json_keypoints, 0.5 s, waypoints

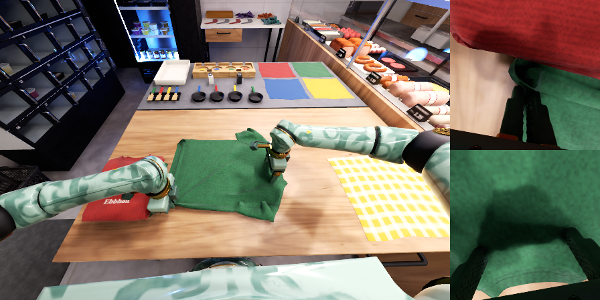R 453 -211 814, 0 0 -100, 100 -7 0, 90. L 342 171 814, -1 -1 -100, 100 -6 -1, 6. Base. Head -4 52. Camera 147 -6 1351, 62 -4 -78, -7 -100 0
{"right": {"points": [453.0, -211.2, 934.4, 398.2, -207.1, 814.4, 508.0, -215.1, 814.5]}, "left": {"points": [343.3, 171.8, 934.4, 354.6, 169.9, 814.2, 328.7, 171.5, 814.5]}, "base": [0.0, 0.0, 0.000], "head": [-0.071, 0.901]}

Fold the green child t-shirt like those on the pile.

{"right": {"points": [452.6, -211.1, 931.9, 397.8, -207.1, 811.8, 507.5, -215.0, 811.9]}, "left": {"points": [343.0, 170.5, 931.9, 350.6, 169.9, 811.8, 330.7, 171.2, 812.2]}, "base": [0.2, 0.0, 0.000]}
